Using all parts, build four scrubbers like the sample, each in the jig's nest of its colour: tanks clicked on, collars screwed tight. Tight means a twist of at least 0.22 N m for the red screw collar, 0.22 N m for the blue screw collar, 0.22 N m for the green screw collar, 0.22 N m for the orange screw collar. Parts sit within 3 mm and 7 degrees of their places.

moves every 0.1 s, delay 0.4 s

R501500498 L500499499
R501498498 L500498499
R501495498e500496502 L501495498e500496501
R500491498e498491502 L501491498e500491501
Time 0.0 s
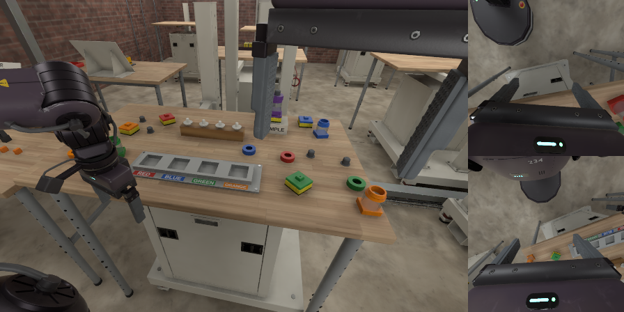C537 R516527286500600500412500548110e562486225 L431597328500600500412500548110e390512267 E529536

R500487498e498487502 L500487499e500487502
R500484498e499484502 L500483499e500484502
R501480499e500481502 L500479498e500481501
R501476499e501480502 L501476498e501479501
R501473498e503481502 L501473499e501478500
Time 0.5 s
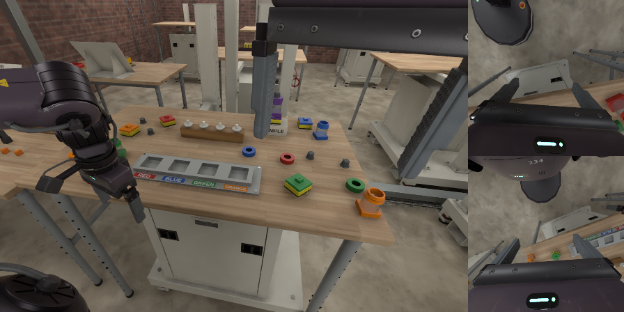C537 R516526286500600500412500548110e562486225 L431597328500600500412500548110e390512267 E529536

R500476498e502481502 L500475499e501479501
R500480498e499480502 L500479498e500480501
R500479498e499480502 L500479498e500479501
R500478498e500480502 L500478499e501479502
R501480498e499480502 L501479499e500480502
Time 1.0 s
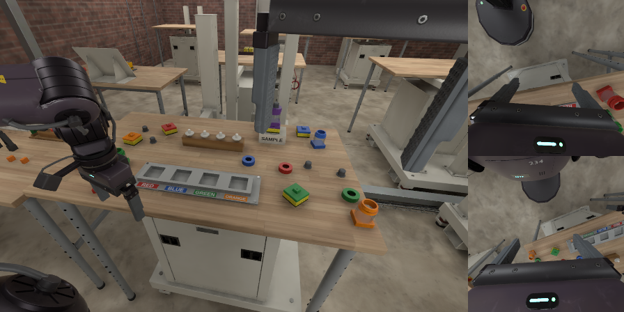C537 R516525286500600500412500548110e563486225 L431595328500600500412500548110e390511266 E529536

R501480498e499480501 L501480498e500480502
R501480498e499480502 L501480498e500480502
R501479498e499480502 L500479498e500479501
R500480498e499480502 L500479499e500479502
R500478498e499480502 L500478499e501479502
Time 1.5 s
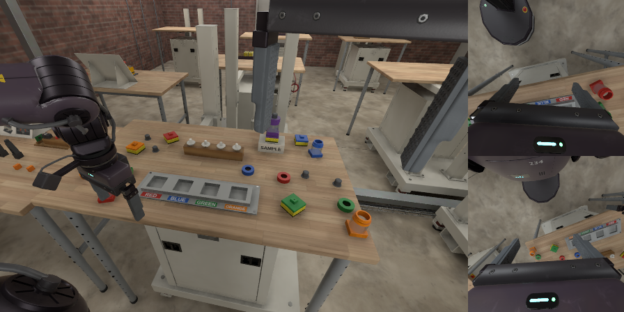C537 R516525286500600500412500548110e563486225 L431595328500600500412500548110e390511266 E529536

R501479498e499480502 L501479499e500480502
R501479498e500480502 L501478498e500480501
R501480498e499480502 L501479498e500480501
R501480498e499480502 L500480498e500480502
R500479498e499480502 L500480498e500479502
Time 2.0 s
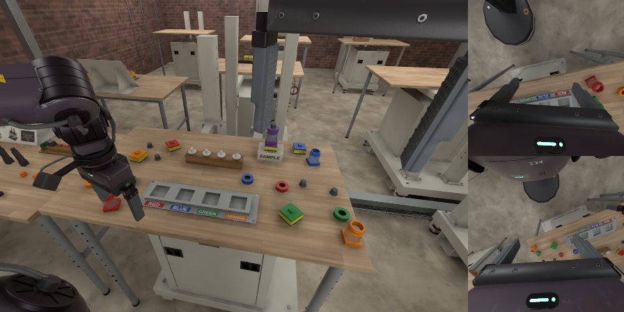C537 R516525286500600500412500548110e563486225 L431595328500600500412500548110e390511266 E529536

R500479498e499480502 L500478499e501479501
R500480498e499480502 L500479499e500480502
R501479498e500480502 L501478498e500480502
R501479498e500480502 L501479498e500479501
R501479498e500480502 L500478498e501479501
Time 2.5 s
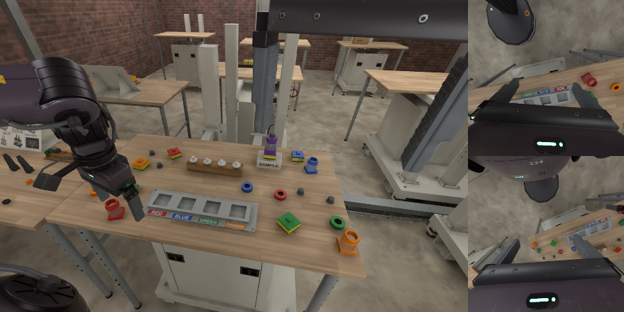C537 R516525286500600500412500548110e563486225 L431595328500600500412500548110e390511266 E529536

R501479498e499480502 L500478498e500480502
R500480498e499480502 L501479498e500480502
R500480498e499480502 L501480498e500480502
R501479498e499480502 L500479499e500479502
R501480498e499480502 L500480499e500480502
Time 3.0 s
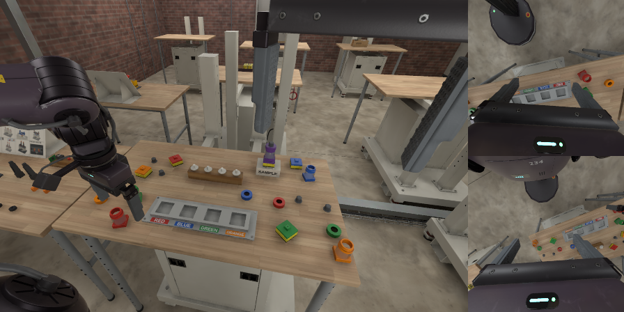C537 R516525286500600500412500548110e563486225 L431595328500600500412500548110e390511266 E529536

R501483498e497480502 L501483498e500481503
R500487498e496481502 L501487498e499484504
R500492497e497488502 L500491498e500489503
R501496498e499496502 L500495498
hold
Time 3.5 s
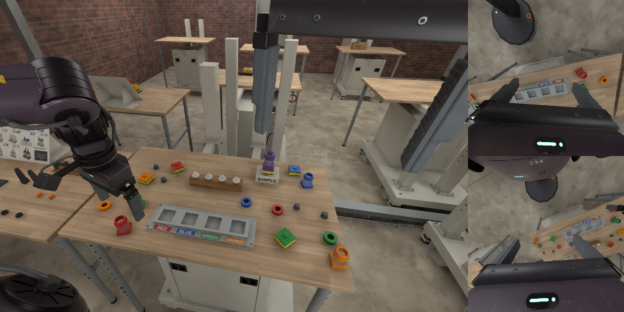C537 R516526286500600500412500548110e562486224 L431596328500600500412500548110e390511266 E529536

R501499498
hold
hold
B501501501
B506504506
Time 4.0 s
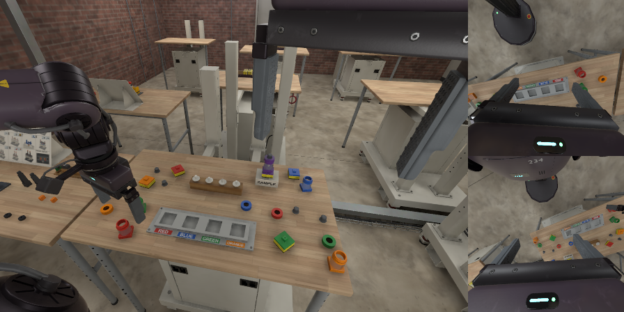C537 R516527286500600500412500548110e562486224 L431597328500600500412500548110e390512267 E529536

B514509515
B522514524
B530519532
B537525539
B542529545
B545531550
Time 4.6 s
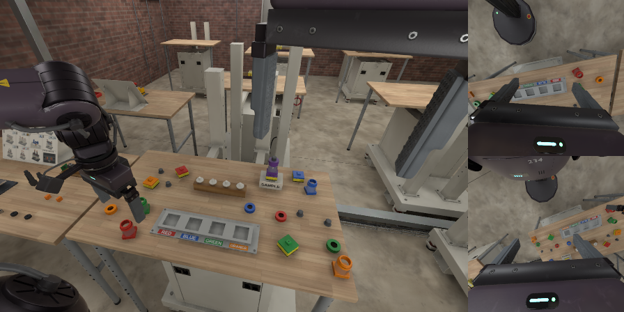C537 R516527287500600500412500548110e561486224 L431597329500600500412500548110e390512269 E528536

B547533553
B548534554
B548534553
B546532551
B542529547
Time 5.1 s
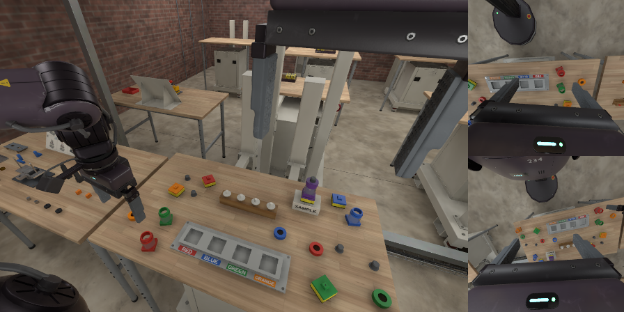C537 R516527287500600500412500548110e561486224 L431597328500600500412500548110e389512266 E528536

B538526542
B532522535
B525516527
B517511519
B509505510
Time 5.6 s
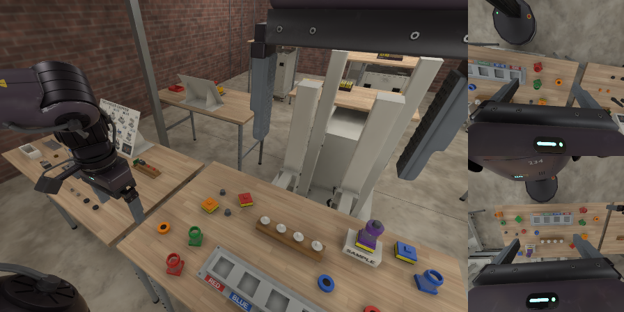C537 R516527286500600500412500548110e562486223 L431597327500600499412500548110e390512265 E529536

hold
hold
hold
hold
hold
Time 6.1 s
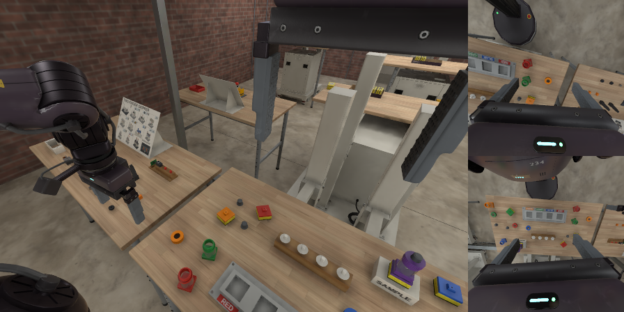C537 R517527285500600500412500548110e563486222 L431597326500600500412500548110e390512264 E529536

hold
hold
hold
hold
hold
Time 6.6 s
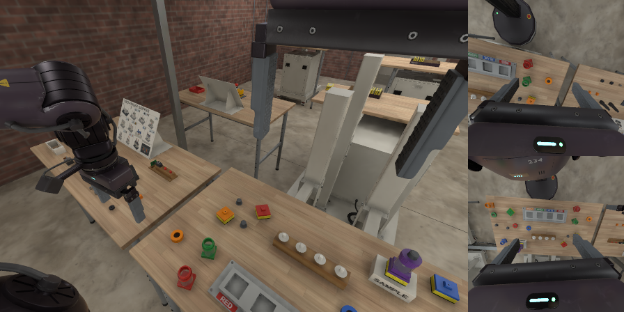C537 R516527287500600500412500548110e562486225 L431597328500600500412500548110e390512267 E529536

E490510
L500500500 E465534
E435564
R500500499 E414585
E412586
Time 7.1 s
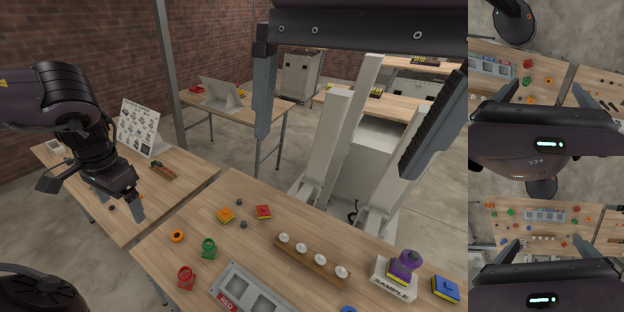C537 R516526287500600500412500547110e562486225 L430597327500600500412500547110e389511266 E528537

E432566
hold
hold
hold
hold
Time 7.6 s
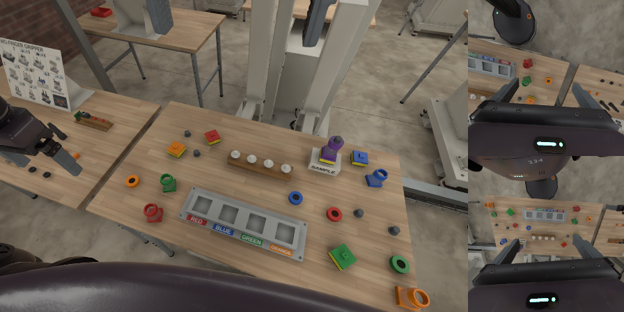C559 R491518295500600500400500509110e557477255 L397589299500600500400500510110e382503227 E506558

hold
hold
hold
hold
L501500499500501499500
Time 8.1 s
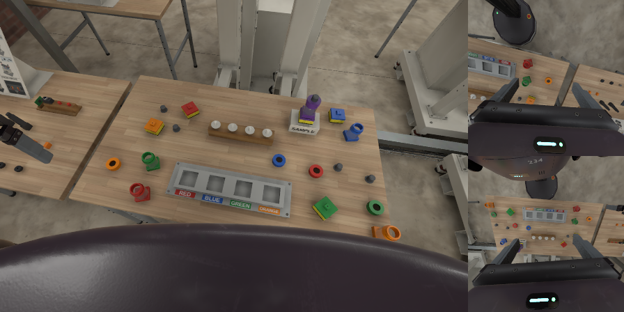C563 R487517295500600500400500504110e555476260 L393588294500600500400500504110e383502221 E502562

L501502500501503498500
L501505501502506497500e492511499
L501508501503509496500e489517498
L501510502503511495500e488519499
L503512504504514494500e487521500
L505515506505517493500e485526501
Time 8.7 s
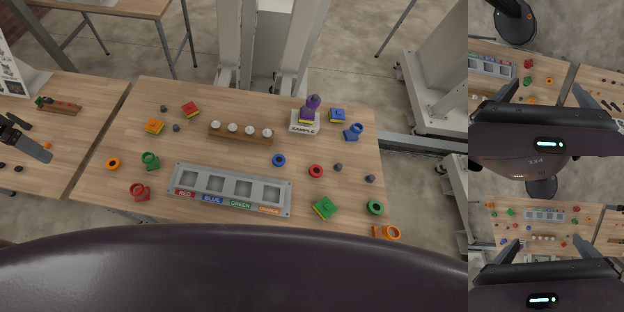C563 R487517295500600500400500504110e555476260 L393588295502600501400502507110e381504221 E502562

L507517507506519493500e485529503
L511519509506522493500e484532506
L514521511507525493500e484535510
L517523513508528493500e485536513
L521524514510531494500e489534519
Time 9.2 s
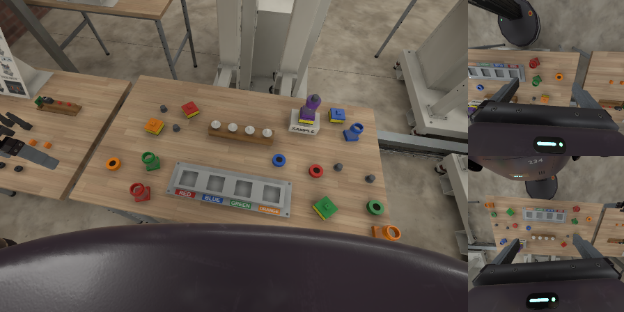C563 R487517295500600500400500504110e556476260 L394597298516598506408513537110e374517220 E502562

L525524515510533495500e490533523
L528522516511535497500e492531527
L530521517512537498500e494528531
L530519517512539500500e496524536
L529518516512540501500e500519538
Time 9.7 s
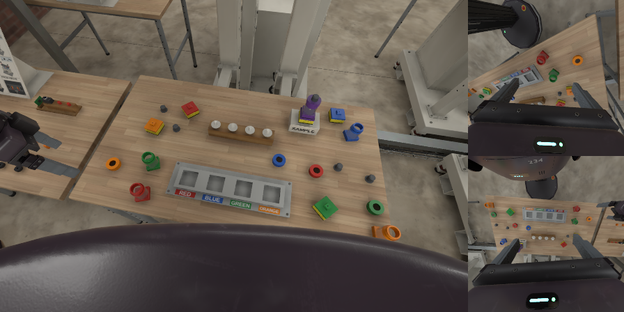C563 R487517295500600500400500504110e556476260 L403609305532595508439514578110e367536228 E502562

L527516515512540503500e503514538
Re497500502 L524513515512540504500e505508539
L521511515511540506500e507502539
L515508515511539507500e508497537
L511507513510537508500e509493533
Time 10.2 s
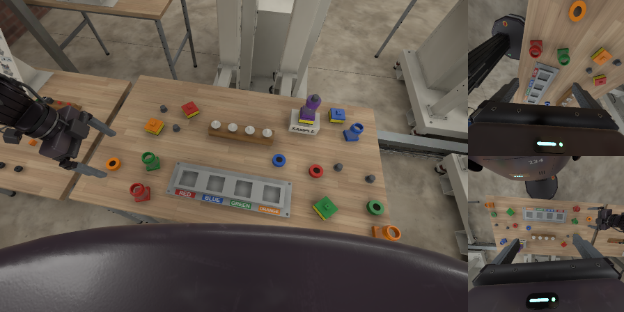C563 R487517295500600500400500504110e556476259 L419621315536593501515493599110e366548247 E502562

L506505512509534509500e510490530
Re499502503 L502503512507532510500e512488529
L499501512506529510500e511488525
L496498512505525509500e512487521
L495497510504521508500e510485516
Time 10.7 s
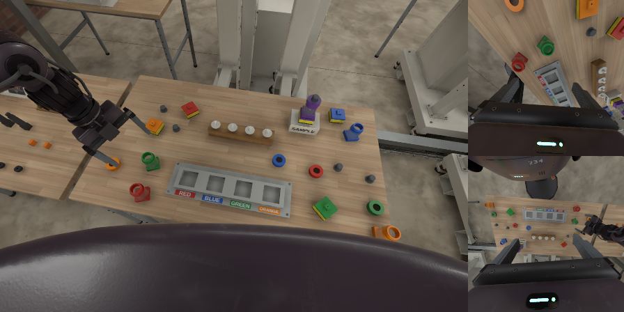C563 R487518295500600500400500504110e555476259 L426626323525597497573484566110e371546265 E502562

L495497508503518508500e509488514
L495497506502514507500e507491511
L496497504502509505500e506493508
L498498502501505503500
hold
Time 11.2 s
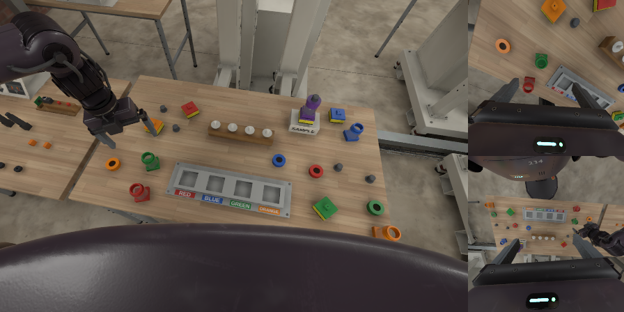C563 R487517295500600500400500504110e555476259 L424626330505600499598495519110e376538275 E502562

hold
L501499498500500500500
hold
hold
R502500497499501501500
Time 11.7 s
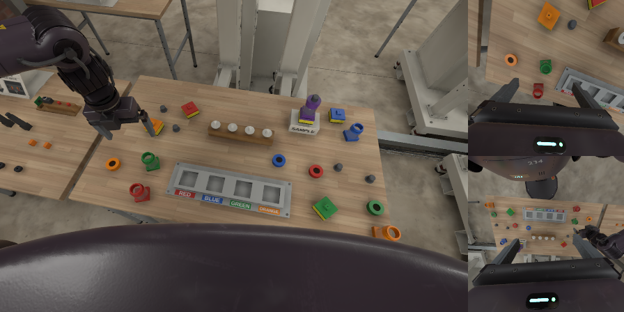C563 R487517295500600500400500504110e555476259 L422625332500600500600500510110e378536277 E502562

R501501496496503502500
R500503495493505503500
R500504493490507505500e509504509
R499504492487509507500e513505510
R497503492484511508500e516507513
R495503493481514509500e519509515
R493503495479516511500e522511516
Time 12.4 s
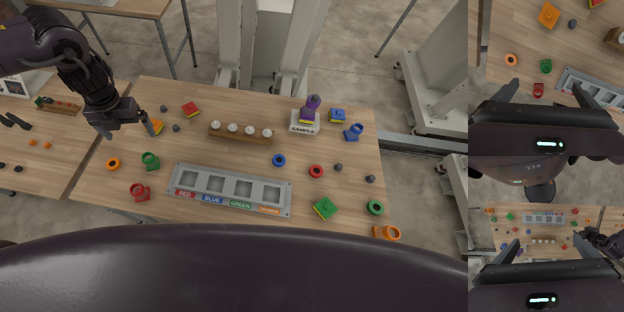C563 R487518294496600492400497509110e558477261 L422625332500600500600500510110e378537278 E502562

R491502500478519512500e524514517 L501499499
R490501506478522512500e526517517
R490503512477525512500e528519516
R491506519477527512500e530521516
R493510528477529511500e531524515
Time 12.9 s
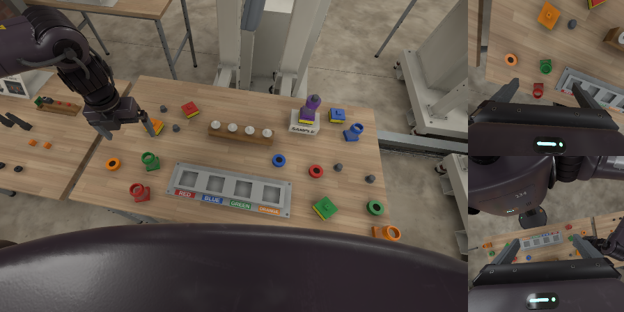C563 R483520291474589463408488537110e570482268 L422625332500600500600500510110e377537277 E502562

R497517536478532510500e532527513
R502527542479534507500e533530510
R509538545480535503500e532532508
R517550546482535500500e531533504
R526561543483535496500e530534501
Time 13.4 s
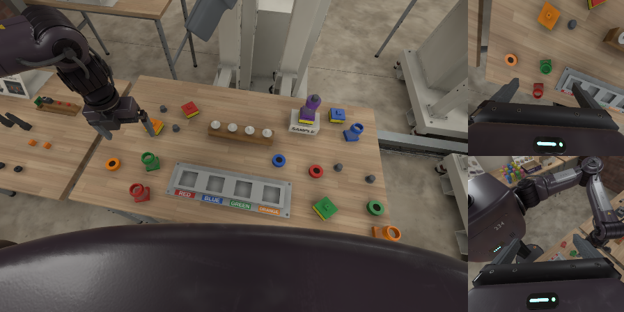C563 R478524302435559453440499580110e587494275 L422625332500600500600500510110e377537277 E502562

R535571536484534492500e530534497
R543579526486532488500e528533494
R550584514488529484500e526533491
R556585501489526481500e523531488
R561583489489523479500e520529486
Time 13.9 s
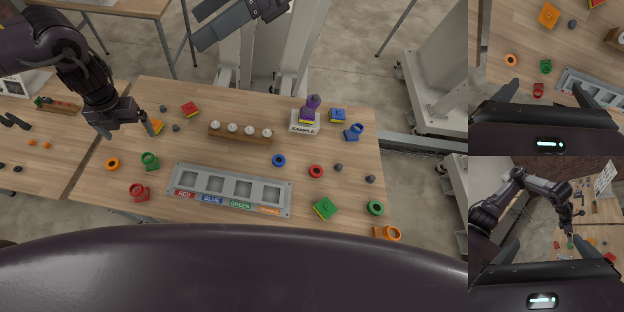C563 R486550327413547486501531595110e604512276 L422625332500600500600500510110e377536277 E502562

R563579478490519477500e518527485
R564571469491515476500e515524484
R563562463492511476500e512521484
R560552459492508477500e511519484
R557543457492506478500e510516484
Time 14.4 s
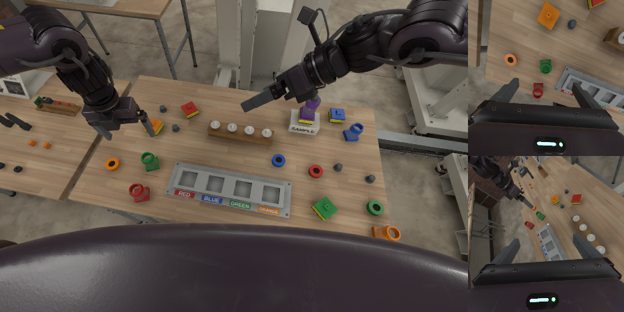C563 R515596330433573513557540572110e617530268 L422625332500600500600500510110e377537277 E502562

R552533457493503479500e506513487
R546525460494501481500e506510488
R540518465495500484500e504509489
R533513470496499487500
R526509475496499489500
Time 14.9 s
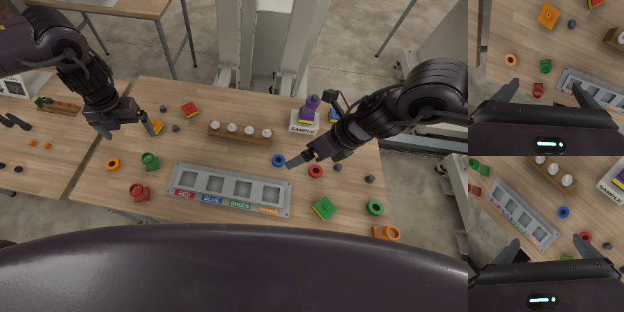C563 R548627309471595509581519555110e623541257 L422625332500600500600500510110e377537277 E502562

R519505482497499492500
R512503488498499495500
R505501493
R501499497500500499500
R500499499
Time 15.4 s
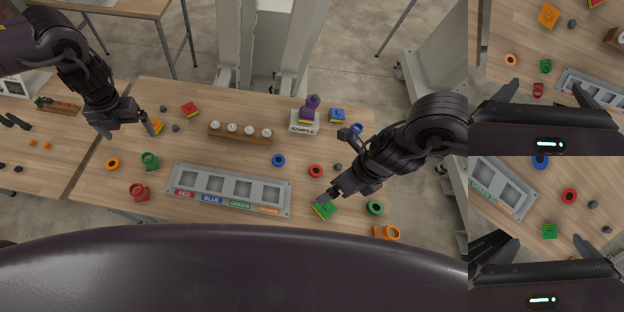C563 R566635293497600501583502555110e625544250 L422625332500600500600500510110e377537278 E502562

hold
hold
hold
hold
R500499498
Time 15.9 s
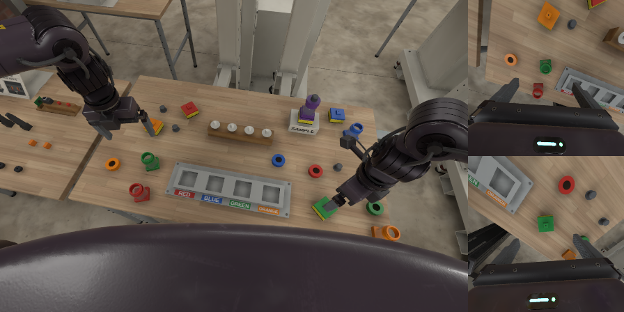C563 R569635291500600500583500556110e626544250 L422625332500600500600500510110e377537277 E502562

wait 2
R500509498500500500462 L500511498500500500460
R500520498 L500523497500500500460
R499528499 L500534497500500499460
R499532500 L500540497
R500532499 L500538497501500500462
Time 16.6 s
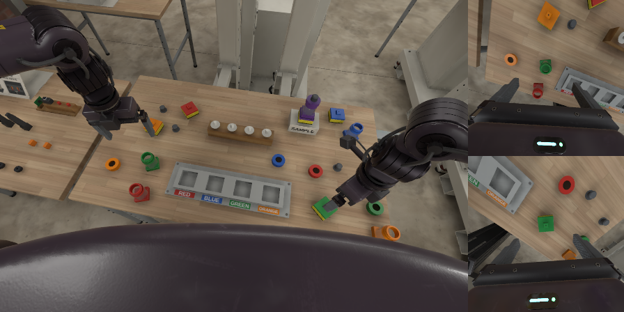C563 R569636291500600500583500556110e626545250 L422626332500600500600500510110e377537278 E502562

R500528499e497512508 L500531497
R500520498 L500520497
R500511498 L500511497
R500504499 L500505498
hold
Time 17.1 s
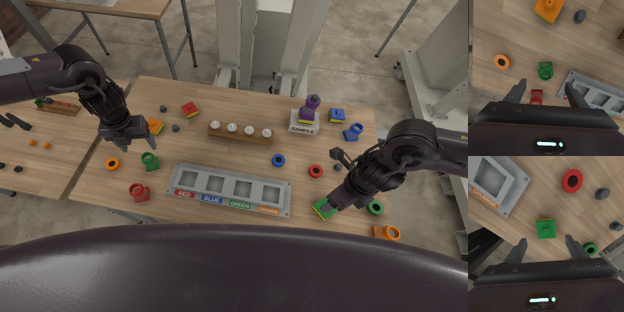C563 R569652290500600499583500556072e624549256 L422645331500600500600500510064e378544281 E502562

hold
hold
hold
hold
L500498498
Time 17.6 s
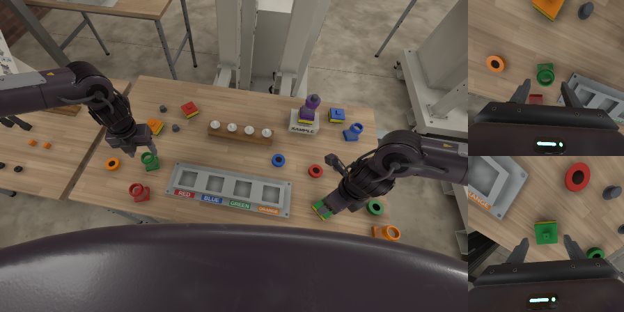C563 R569657290500600500583500556072e624550257 L422650330500600500600500510062e379545281 E502562

hold
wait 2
R500507499 L499506499500501500500e505499506
R500515498 L499514499500502500500
R501521498 L500520500
R500521499 L500523499
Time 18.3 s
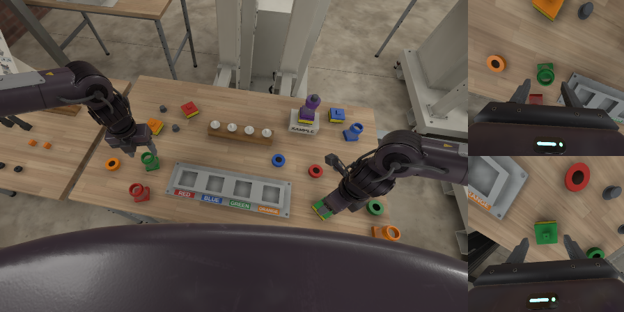C563 R569657290500600500583500555072e624550257 L422650330500600500600500510062e378545281 E502562

R500515499 L500523498
R500508499501500500468 L500520498
R500503499 L500513498
L500506499
hold
